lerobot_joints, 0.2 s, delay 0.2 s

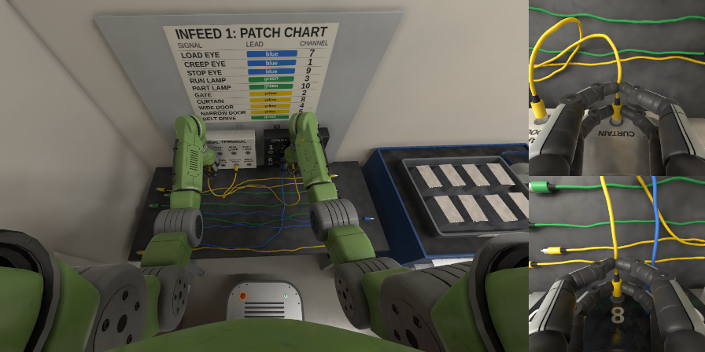R joints -8 14 40 47 135 128 50, 583 -123 86, 0 0 -100, -4 100 0, 0, tips 19 -7 144, 18 5 144, -18 11 144, -18 -12 144. L joints 4 10 39 55 131 132 40, 569 232 87, 0 0 -100, -5 100 0, 0, tips 19 9 144, 18 -4 144, -18 -11 145, -18 12 145. Torso joints 815. Base. Head 0 57. Camera 105 0 788, 54 0 -84, 0 -100 0
{"right_j1.pos": -8.4, "right_j2.pos": 14.2, "right_j3.pos": 40.4, "right_j4.pos": 47.4, "right_j5.pos": 134.6, "right_j6.pos": 127.8, "right_j7.pos": 50.4, "right_grip.pos": 0, "right_thumb_x.pos": 18.8, "right_thumb_y.pos": -7.2, "right_thumb_z.pos": 143.9, "right_index_x.pos": 18.4, "right_index_y.pos": 5.2, "right_index_z.pos": 143.5, "right_middle_x.pos": -18.4, "right_middle_y.pos": 11.1, "right_middle_z.pos": 144.3, "right_ring_x.pos": -18.4, "right_ring_y.pos": -11.5, "right_ring_z.pos": 144.2, "left_j1.pos": 4.0, "left_j2.pos": 10.4, "left_j3.pos": 39.3, "left_j4.pos": 55.4, "left_j5.pos": 131.3, "left_j6.pos": 132.4, "left_j7.pos": 40.0, "left_grip.pos": 0, "left_thumb_x.pos": 18.7, "left_thumb_y.pos": 8.8, "left_thumb_z.pos": 144.3, "left_index_x.pos": 18.4, "left_index_y.pos": -4.2, "left_index_z.pos": 143.8, "left_middle_x.pos": -18.4, "left_middle_y.pos": -10.6, "left_middle_z.pos": 144.5, "left_ring_x.pos": -18.4, "left_ring_y.pos": 11.8, "left_ring_z.pos": 144.9, "t1.pos": 815.3, "forward.pos": 0.0, "left.pos": 0.0, "turn_left.pos": 0.0, "pan.pos": 0.0, "tilt.pos": 57.3}

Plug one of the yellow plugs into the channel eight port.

{"right_j1.pos": -8.4, "right_j2.pos": 14.1, "right_j3.pos": 40.5, "right_j4.pos": 47.6, "right_j5.pos": 134.5, "right_j6.pos": 127.8, "right_j7.pos": 50.4, "right_grip.pos": 17, "right_thumb_x.pos": 18.4, "right_thumb_y.pos": -19.2, "right_thumb_z.pos": 146.9, "right_index_x.pos": 18.4, "right_index_y.pos": 20.0, "right_index_z.pos": 146.8, "right_middle_x.pos": -18.4, "right_middle_y.pos": 18.2, "right_middle_z.pos": 146.8, "right_ring_x.pos": -18.4, "right_ring_y.pos": -18.3, "right_ring_z.pos": 146.7, "left_j1.pos": 4.0, "left_j2.pos": 10.4, "left_j3.pos": 39.3, "left_j4.pos": 55.4, "left_j5.pos": 131.3, "left_j6.pos": 132.4, "left_j7.pos": 40.0, "left_grip.pos": 17, "left_thumb_x.pos": 18.7, "left_thumb_y.pos": 19.3, "left_thumb_z.pos": 147.3, "left_index_x.pos": 18.4, "left_index_y.pos": -19.8, "left_index_z.pos": 147.1, "left_middle_x.pos": -18.4, "left_middle_y.pos": -18.8, "left_middle_z.pos": 147.2, "left_ring_x.pos": -18.4, "left_ring_y.pos": 18.6, "left_ring_z.pos": 147.4, "t1.pos": 815.3, "forward.pos": 0.0, "left.pos": 0.0, "turn_left.pos": 0.0, "pan.pos": 0.0, "tilt.pos": 57.3}
